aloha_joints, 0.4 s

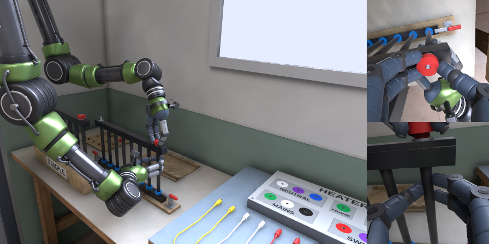R joints 21 -2 48 86 -95 -45, 448 -123 175, 82 57 0, 57 -82 0, 8, tips 0 -12 145, 12 12 146, -12 12 145. L joints -37 10 89 26 -69 137, 452 -119 251, 0 1 -100, 21 -98 -1, 16, tips 0 19 144, 12 -15 146, -12 -13 146. Torso joints 836. Base. Camera 233 -933 619, 34 88 -34, 94 -34 3
[-0.652, 0.180, 1.555, 0.455, -1.209, 2.393, 0.13, 0.000, 0.019, 0.144, 0.012, -0.015, 0.146, -0.012, -0.013, 0.146, 0.372, -0.037, 0.830, 1.493, -1.650, -0.783, 0.06, 0.000, -0.012, 0.145, 0.012, 0.012, 0.146, -0.012, 0.012, 0.145, 0.836, 0.000, 0.000, 0.000]

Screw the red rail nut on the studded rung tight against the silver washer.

[-0.603, 0.351, 1.316, 0.701, -1.743, 1.505, 0.01, 0.000, -0.003, 0.134, 0.012, 0.002, 0.138, -0.012, 0.004, 0.138, 0.374, -0.036, 0.828, 1.492, -1.651, -0.783, 0.00, 0.000, 0.010, 0.133, 0.012, -0.005, 0.138, -0.012, -0.007, 0.136, 0.836, 0.000, 0.000, 0.000]
